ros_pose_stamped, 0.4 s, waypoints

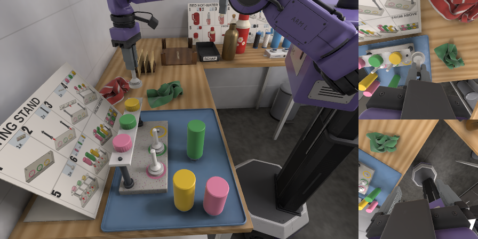R 395 -117 380, 0 0 -100, -41 -91 0, 94. L 661 228 260, 1 0 -100, 2 -100 0, 13. Camera 317 741 529, 25 -71 -66, -95 -32 -1
right_pose: {position: {x: 0.3947, y: -0.1172, z: 0.3798}, orientation: {x: -0.978, y: 0.207, z: 0.000, w: 0.001}}
right_gripper: {position: 0.0940}
left_pose: {position: {x: 0.6607, y: 0.2281, z: 0.2605}, orientation: {x: -1.000, y: -0.012, z: -0.005, w: 0.001}}
left_gripper: {position: 0.0127}

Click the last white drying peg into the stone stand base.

right_pose: {position: {x: 0.3944, y: -0.1170, z: 0.3801}, orientation: {x: -0.978, y: 0.208, z: 0.000, w: -0.002}}
left_pose: {position: {x: 0.5924, y: 0.2678, z: 0.2676}, orientation: {x: -0.995, y: -0.098, z: 0.001, w: 0.002}}
left_gripper: {position: 0.0000}
